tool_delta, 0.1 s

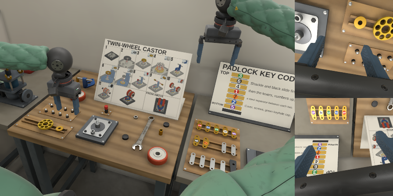R 266 344 775, 0 100 0, -100 0 8, 110. L -278 562 733, 1 100 0, -95 0 30, 67. Base. Camera 665, 3 56 83, 100 -6 0

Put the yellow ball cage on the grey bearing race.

R500499500 L516559504500500500500
